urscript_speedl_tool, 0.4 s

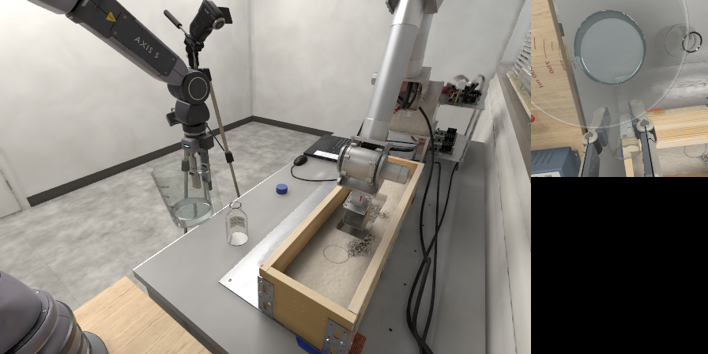R -144 287 509, -1 100 4, 47 -3 88, 20. Camera 593, 0 49 87, 100 0 0

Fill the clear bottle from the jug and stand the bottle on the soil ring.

speedl(in_tool([-0.061, 0.151, -0.053, -0.02, -0.36, -0.47]), a=5)
rq_move(253)
